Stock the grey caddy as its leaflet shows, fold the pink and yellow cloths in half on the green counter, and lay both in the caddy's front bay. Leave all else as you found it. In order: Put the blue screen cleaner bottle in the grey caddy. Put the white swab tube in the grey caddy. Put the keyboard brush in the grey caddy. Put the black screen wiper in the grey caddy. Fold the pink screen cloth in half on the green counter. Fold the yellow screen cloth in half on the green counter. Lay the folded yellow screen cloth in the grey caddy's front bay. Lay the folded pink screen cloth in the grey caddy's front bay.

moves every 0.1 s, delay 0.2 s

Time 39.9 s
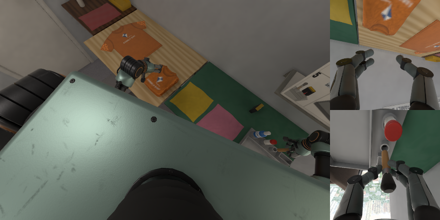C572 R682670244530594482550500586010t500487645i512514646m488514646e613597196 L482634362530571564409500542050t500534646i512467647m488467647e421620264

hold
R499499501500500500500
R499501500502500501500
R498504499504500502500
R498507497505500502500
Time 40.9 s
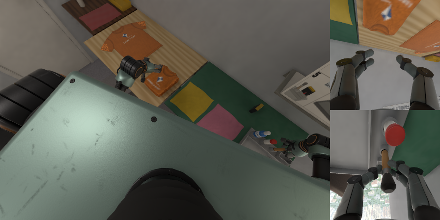C572 R682677244528595488550496586010t500487645i512514646m488514646e612599197 L482634363530571564409500542050t500534646i512467647m488467647e421620265

R499513500
hold
hold
hold
hold
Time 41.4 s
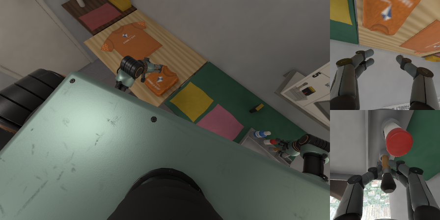C572 R682682244528595488550496586010t500487645i512514646m488514646e610601200 L483634363530571564409500542050t500534646i512467647m488467647e421620265

Rt500506497i500495498m500495498
Rt500500501i500499500m500499500
Rt500498500i500502500m500502500
Rt500498500i500503500m500503500
Rt500497499i500504500m500504500
Rt500491500i500508500m500508500
Rt500491500i500508500m500508500
Ri500505500m500505500
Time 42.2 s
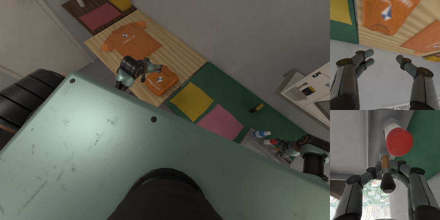C572 R682682244528595488550496586020t500482645i512519646m488519646e610601200 L483634363530571564409500542050t500534646i512467647m488467647e421620265

hold
hold
R497493500
R494482502
R492471506500499500500
R490465513500498499500
